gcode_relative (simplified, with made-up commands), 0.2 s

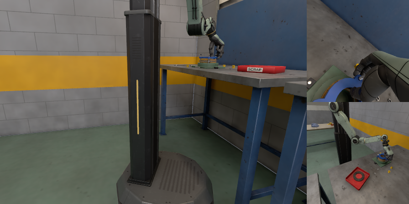R 278 610 948, -7 -6 -100, 84 54 -9, 35, tips 19 29 148, 32 81 149, 8 86 149, -13 52 67. Base. Camera 151 -890 942, -24 94 -26, 97 25 1

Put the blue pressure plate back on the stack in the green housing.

G91 G1 X0.2 Y0.4 Z-5.9 A0.0 B0.0 C0.0 S20.3
